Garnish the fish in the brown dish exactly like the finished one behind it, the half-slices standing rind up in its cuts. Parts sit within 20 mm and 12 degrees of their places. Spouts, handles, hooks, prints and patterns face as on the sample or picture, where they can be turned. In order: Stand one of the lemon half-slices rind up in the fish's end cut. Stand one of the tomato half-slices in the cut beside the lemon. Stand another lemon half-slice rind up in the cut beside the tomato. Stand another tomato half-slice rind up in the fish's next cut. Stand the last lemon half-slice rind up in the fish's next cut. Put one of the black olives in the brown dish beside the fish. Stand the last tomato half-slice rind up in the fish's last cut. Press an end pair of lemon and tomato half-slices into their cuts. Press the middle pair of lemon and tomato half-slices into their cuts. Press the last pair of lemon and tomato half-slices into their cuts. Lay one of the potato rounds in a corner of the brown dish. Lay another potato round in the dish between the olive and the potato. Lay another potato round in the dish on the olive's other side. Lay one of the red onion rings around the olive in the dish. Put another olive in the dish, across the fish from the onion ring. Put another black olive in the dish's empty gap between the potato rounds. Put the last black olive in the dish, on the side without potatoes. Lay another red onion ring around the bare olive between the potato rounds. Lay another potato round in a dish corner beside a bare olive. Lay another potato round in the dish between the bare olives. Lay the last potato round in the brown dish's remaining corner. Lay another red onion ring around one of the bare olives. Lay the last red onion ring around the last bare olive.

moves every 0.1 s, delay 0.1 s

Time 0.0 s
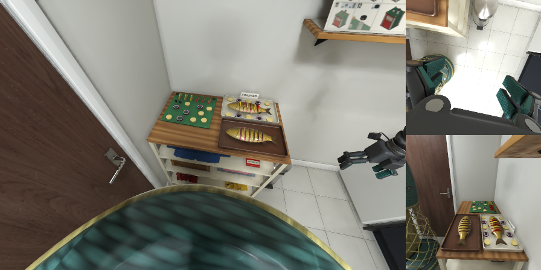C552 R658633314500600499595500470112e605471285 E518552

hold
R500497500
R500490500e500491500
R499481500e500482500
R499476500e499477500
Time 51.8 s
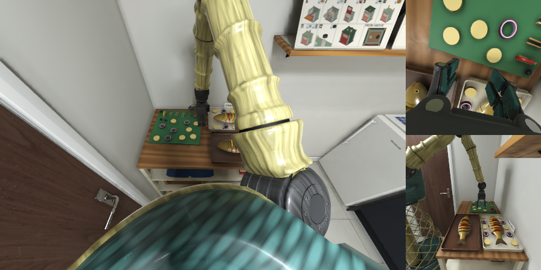C550 R495672428500600500503500600068e506506378 E460550

R453499527
R452499526
R453500526501501500500
R452500526
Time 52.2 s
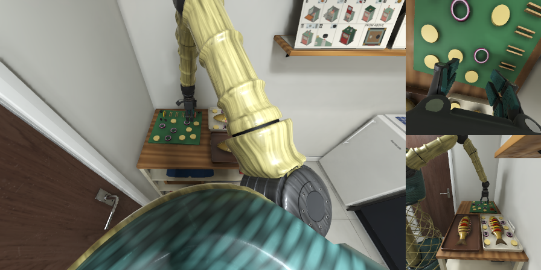C550 R477672438500600499503501600068e497511378 E460551

R453499526
R452499526e474523499
R453499526500501501500e475526500
R452501526
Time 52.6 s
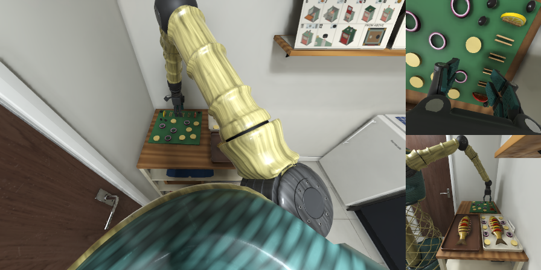C550 R454672451500600499504501600068e482524377 E460550

R453503526
R455506525
R458510524
R468515518
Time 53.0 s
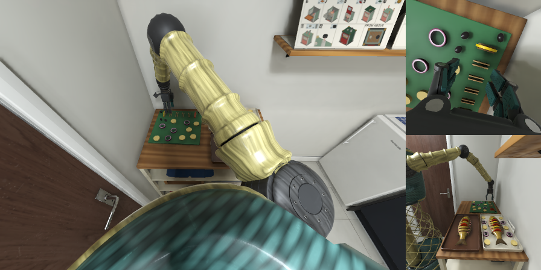C550 R434675462500600499505501600068e473540378 E460551

R480518511
R491514505
R498509502
R500504501
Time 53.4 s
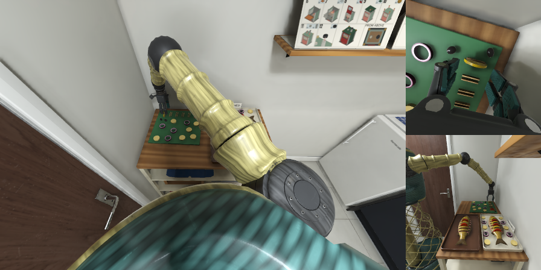C551 R428681465500600500505500600068e471550379 E460550

hold
R500501499
hold
hold
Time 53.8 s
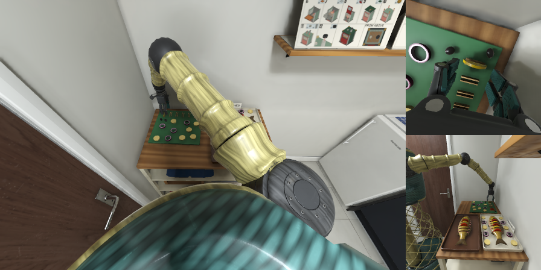C550 R428682465500600500505500600068e471550380 E460551

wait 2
R500504500
R500510501
R501515500
R500516500
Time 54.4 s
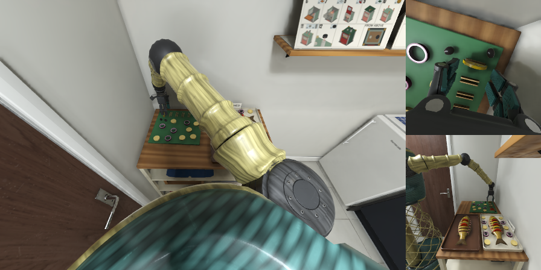C550 R428685466500600500505500600068e471554380 E460551

R500512500
R500508500
hold
hold
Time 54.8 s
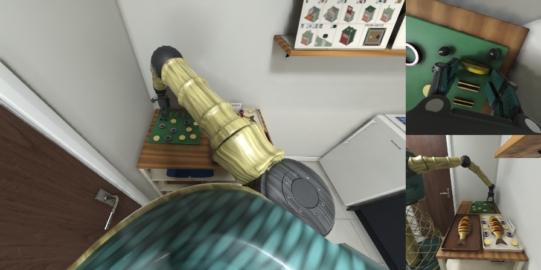C550 R429690466500600500505500600068e471557381 E460551

hold
R499500499500500500487
hold
hold
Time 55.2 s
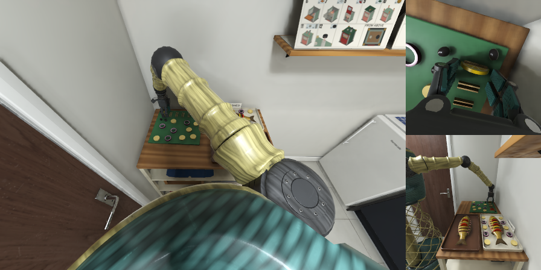C550 R428690466500600500505500600068e471557381 E460551

hold
hold
hold
hold
hold
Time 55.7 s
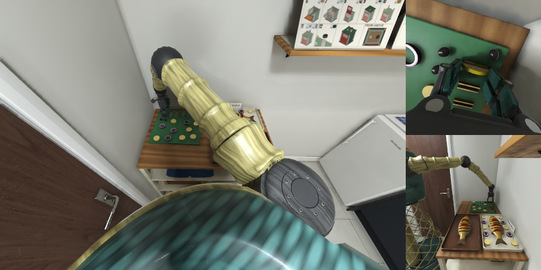C550 R428690466500600500505500600057e471557381 E460551

hold
hold
R500499500
R500497500
R500495499
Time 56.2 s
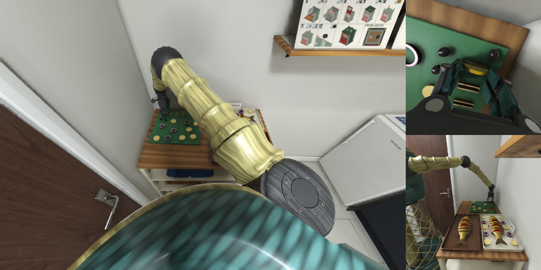C550 R428690466500600500505500600055e471557381 E460551

R500493499
R500489499
R501483499e498486496
R507472496
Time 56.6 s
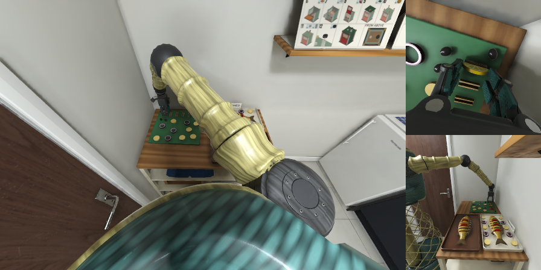C551 R429686465500600500505500600055e471553380 E460551

R515464492
R527466485
R539476478
R545486475
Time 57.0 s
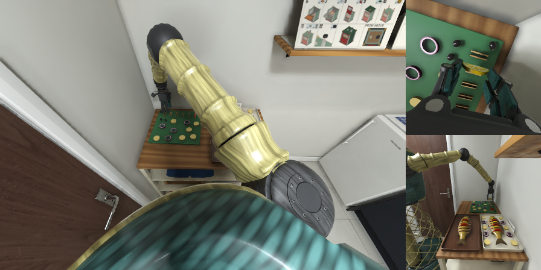C550 R437673461500600500505500600055e476533378 E460551

R547493475500499499500
R548498474e521469497
R549499474499499499500e522474499
R549500474e525476500
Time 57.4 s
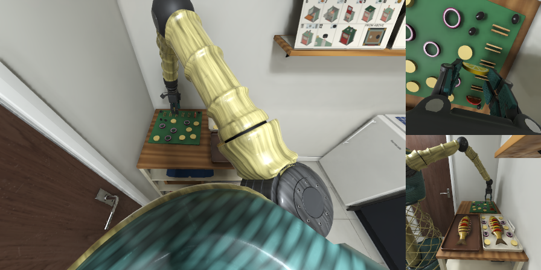C551 R458670450500600501504499600055e486518376 E460550

R549500474e527477501
R548500473e527479500
R548500474e528481500
R548500474500499500500e529483501
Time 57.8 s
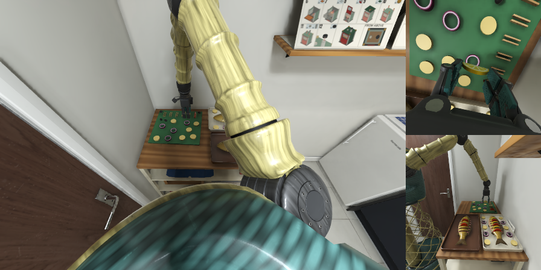C551 R479670439500600500503500600055e498509377 E460550

R547499474
R548500474
R548500474499500499500
R548500474
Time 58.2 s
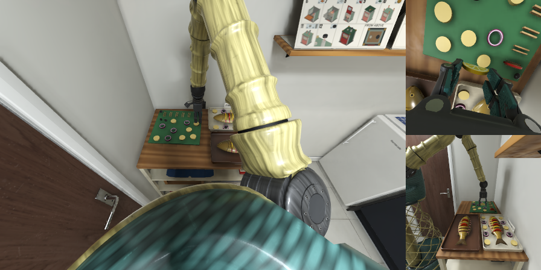C550 R497670429499600501502499600055e509504378 E460550

R548500474499499499500
R548500474
R548500474
R548500474
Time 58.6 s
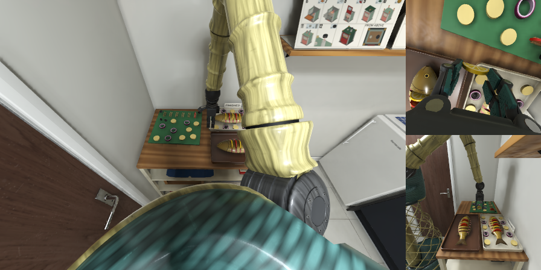C550 R521670417500600500501500600055e528498378 E460551

R548499474
R548500474
R548500474500499499500
R548500474
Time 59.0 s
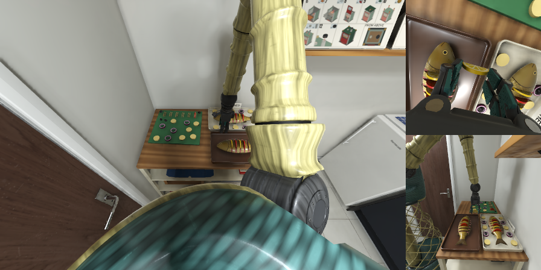C550 R542670406500600500501500600055e546495376 E460551

R547500474
R547501474
R548502474500499500500
R547506475
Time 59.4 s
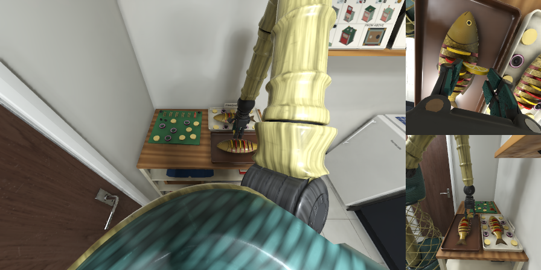C550 R562670395500600500500500600055e564494373 E460551

R542510476
R531515483
R519517490
R508514496
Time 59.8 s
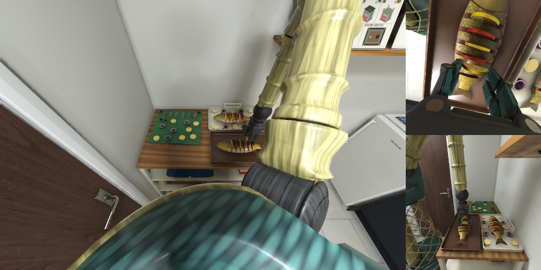C550 R578676386499600500500500600055e577499373 E460551

R502509499
R500505499500500499500
R499502499
hold
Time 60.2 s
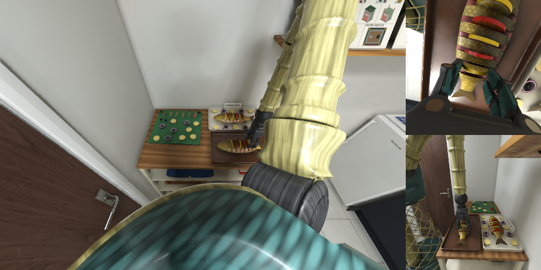C550 R580680385500600500500500600055e577502375 E460551

hold
hold
R500503501
R499507501
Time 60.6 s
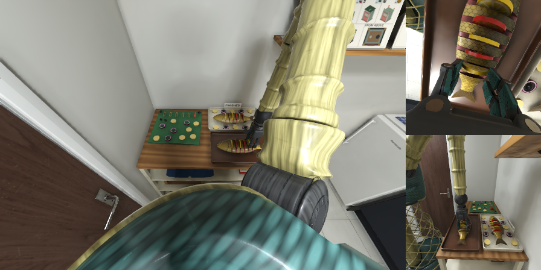C550 R580680386500600500500500600055e577502376 E460550

R499509500
R499508500
hold
R499501499
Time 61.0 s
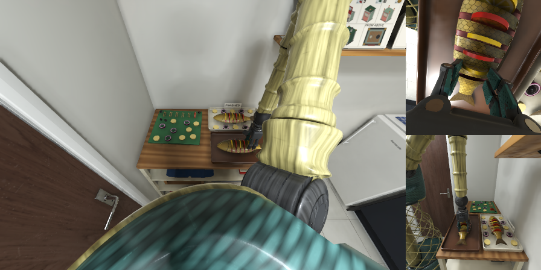C551 R579683386500600500500500600056e577505378 E460550

hold
hold
R500500499500500500512
hold
hold
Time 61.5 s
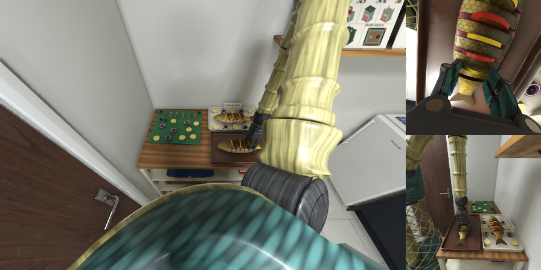C551 R580683386500600500500500600065e577505378 E460550

hold
hold
hold
R499492500
R497485502
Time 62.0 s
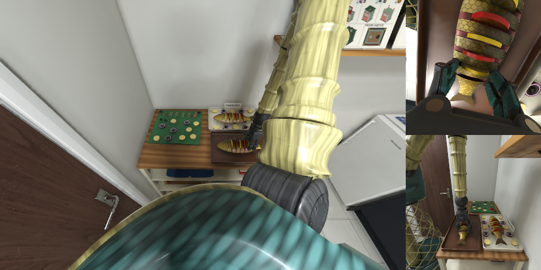C551 R580683386500600500500500600068e577504377 E460551

R488479510500501500500
R479477520500502500500
R470480530500502500500
R465486536500502500500e464492504
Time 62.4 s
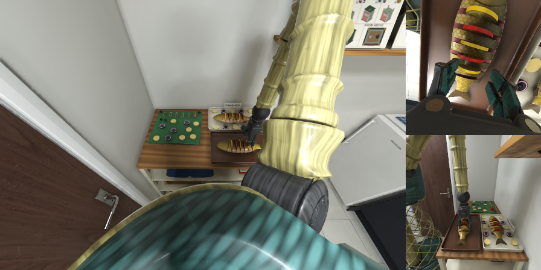C550 R573674393500600500502500600068e569497375 E460551

R463492539500502500500e461498507
R462495538500503500500e465502508
R462496537e469504508
R463496538500502501500e470506508
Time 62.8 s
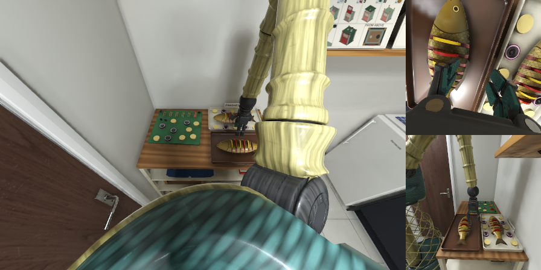C551 R557671409500600500505500600068e553497378 E460551

R463498538500503501500e470508508
R462499539e471510508
R462499539501502500500e472511507
R463499538501503500500e472512507
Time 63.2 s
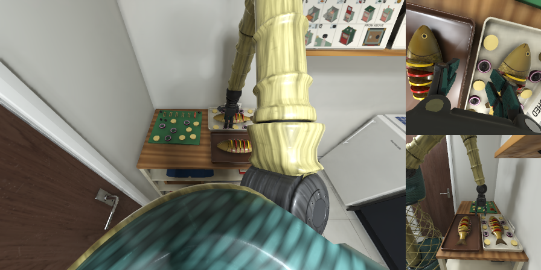C551 R541671426500600499508501600068e539502381 E460550

R463499538e472514508
R463499538501502501500e473515508
R462500538501503501500e474517507
R463501538
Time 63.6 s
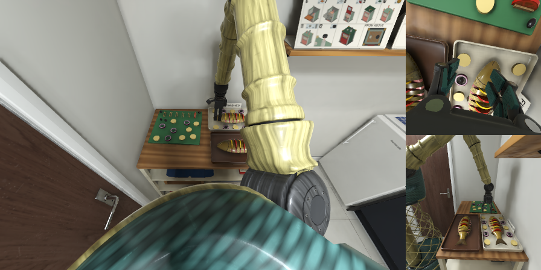C550 R525671442500600500512500599068e526509384 E460550

R463502538500502500500
R463503538500503500500
R464506537
R467509533501502500500
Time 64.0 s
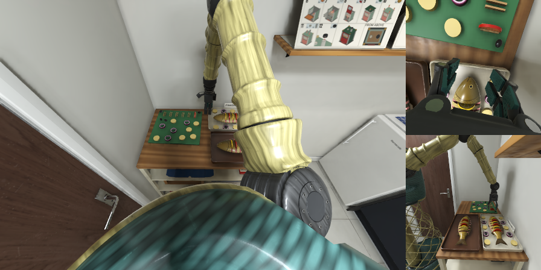C550 R511672457500600499516501599068e517516387 E460551

R475511526
R482511517501501501500
R491510509
R498507503
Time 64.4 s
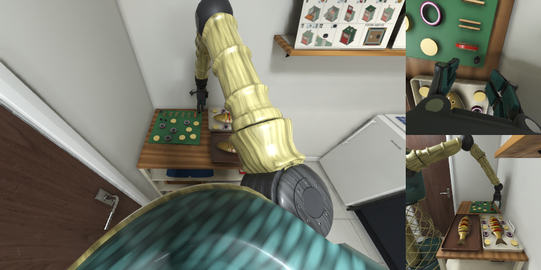C551 R498677469500600499518501598068e510529391 E460551

R500504500
R500501499
hold
hold
